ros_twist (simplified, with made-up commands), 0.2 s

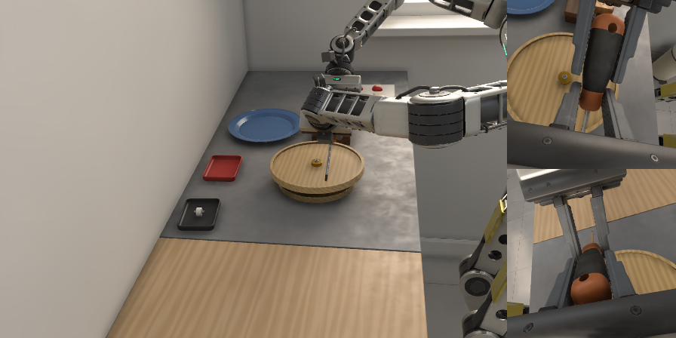R 481 70 1052, 0 83 -56, 100 0 -1, 33. L 481 100 1037, 0 -73 -69, -100 0 0, 27. Base. Camera 299 1350 1686, 25 -83 -50, -97 -25 -7

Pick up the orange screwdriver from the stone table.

right_twist: {linear: {x: 0.000, y: 0.000, z: 0.000}, angular: {x: 0.00, y: 0.00, z: 0.00}}
right_gripper: {position: 0.023}
left_twist: {linear: {x: 0.000, y: 0.000, z: 0.000}, angular: {x: 0.00, y: 0.00, z: 0.00}}
left_gripper: {position: 0.000}
cmd_vel: {linear: {x: 0.000, y: 0.000}, angular: {z: 0.00}}
